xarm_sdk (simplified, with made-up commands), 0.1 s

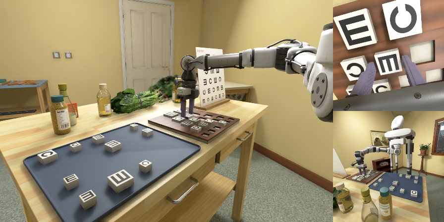R 740 -236 39, 0 0 -100, 0 -100 0, 51. Base. Camera 284 430 288, 63 -72 -29, -75 -66 1
arm.set_servo_cartesian([740.2, -235.8, 39.4, -179.8, -0.1, 0.3])
arm.set_gripper_position(393)
base.move(0.0, 0.0, 0.0)

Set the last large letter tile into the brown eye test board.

arm.set_servo_cartesian([737.4, -228.1, 58.4, -179.9, -0.1, 0.3])
arm.set_gripper_position(447)
